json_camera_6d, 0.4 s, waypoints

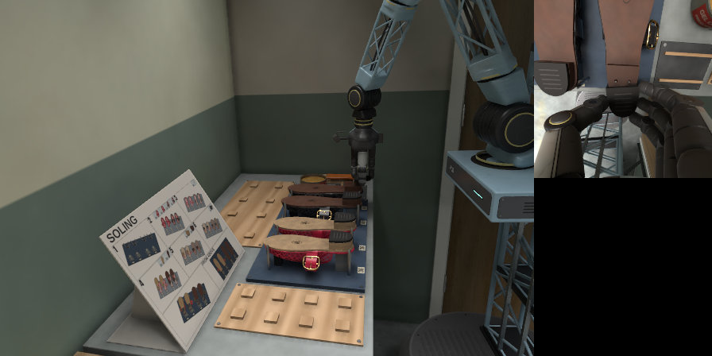R 336 -9 1405, 7 93 36, 24 -37 90, 45, tips 0 -35 175, 30 33 178, 0 34 178, -30 23 176. Camera 604, -6 -94 -33
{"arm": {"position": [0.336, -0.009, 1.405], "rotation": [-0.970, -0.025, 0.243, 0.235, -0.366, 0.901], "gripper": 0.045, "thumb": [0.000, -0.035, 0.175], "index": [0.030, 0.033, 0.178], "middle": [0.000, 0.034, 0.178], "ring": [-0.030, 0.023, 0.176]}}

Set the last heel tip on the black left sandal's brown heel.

{"arm": {"position": [0.333, -0.007, 1.406], "rotation": [-0.967, -0.031, 0.253, 0.246, -0.364, 0.898], "gripper": 0.031, "thumb": [0.000, -0.018, 0.171], "index": [0.030, 0.023, 0.175], "middle": [0.000, 0.022, 0.175], "ring": [-0.030, 0.021, 0.175]}}
